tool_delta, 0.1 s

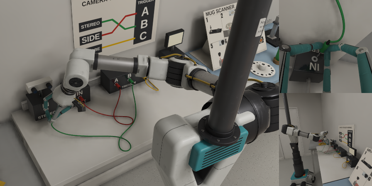R -282 945 950, -42 89 18, -81 -27 -53, 6, tips 0 -13 198, 3 7 196, -4 7 196. Camera 995, 4 64 77, 100 -7 0

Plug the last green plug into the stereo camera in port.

R491498505499499499540t500534485i468476479m532477479
